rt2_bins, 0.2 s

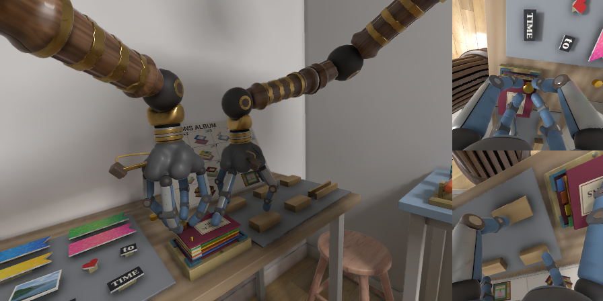R 409 255 856, 3 -3 -100, 77 64 0, 105, tips 0 -63 179, 152 0 151, 0 62 179, -146 0 158. L 326 448 890, -1 -1 -100, 33 94 -1, 32, tips 0 25 179, 26 0 179, 0 -26 179, -25 0 178. Base. Camera -126 466 1125, 94 -29 -19, -31 -95 -8

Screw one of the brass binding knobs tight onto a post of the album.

0 128 128 128 128 128 128 117 128 128 128 128 128 128 128 128 128 128 128 128 128 128 128 129 127 201 214 128 128 128 128 128 128 128 128 128 128 128 128 128 128 128
